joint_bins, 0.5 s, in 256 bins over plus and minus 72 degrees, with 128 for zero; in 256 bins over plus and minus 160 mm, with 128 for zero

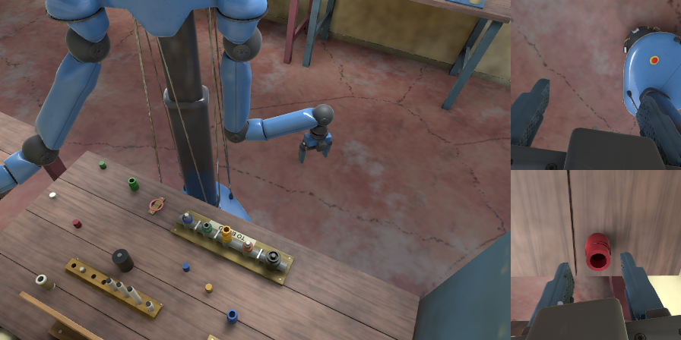R joints 49 38 55 0 -94 -120, 453 -651 77, 0 0 -100, 94 -33 0, 51. L joints 85 -9 122 0 -113 -70, 105 500 80, 0 0 -100, 26 -97 0, 94. Torso joints 773. Base. Camera 986 176 1135, -61 7 -79, 7 100 3

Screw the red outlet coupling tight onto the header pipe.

128 130 116 128 138 128 139 128 128 128 128 128 128 255 128 128 128 128
